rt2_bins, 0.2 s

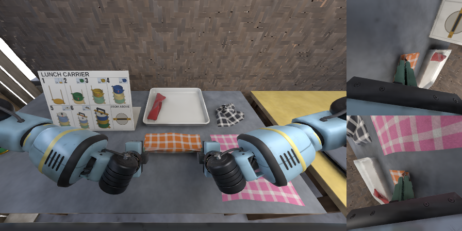R 434 -130 844, 65 0 -76, -76 0 -65, 2. L 434 134 845, 66 0 -75, 75 0 66, 2. Base. Head 0 46. Camera 198 0 1304, 70 0 -72, 0 -100 0

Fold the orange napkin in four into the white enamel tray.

0 119 128 122 128 119 128 243 120 128 122 129 120 128 242 128 128 128 128 128
